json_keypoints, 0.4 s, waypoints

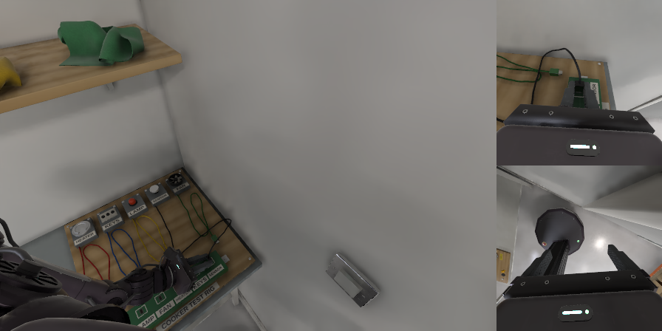R 166 -217 105, 0 0 -100, 0 -100 0, 110. L 362 276 52, 75 -41 -52, -48 -88 0, 17. Base. Head 23 46. Camera 126 33 795, 64 27 -71, 39 -92 0
{"right": {"points": [166.4, -217.0, 224.8, 166.3, -152.3, 104.7, 166.2, -282.3, 105.0]}, "left": {"points": [272.5, 325.1, 113.6, 353.5, 259.4, 51.6, 371.3, 291.6, 51.5]}, "base": [0.0, 0.0, 0.000], "head": [0.400, 0.795]}

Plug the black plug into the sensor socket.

{"right": {"points": [165.2, -217.5, 224.9, 165.1, -152.6, 104.9, 165.0, -282.6, 105.0]}, "left": {"points": [269.8, 324.6, 96.4, 354.8, 266.3, 34.1, 364.4, 283.8, 34.1]}, "base": [-0.1, -0.2, 0.000]}
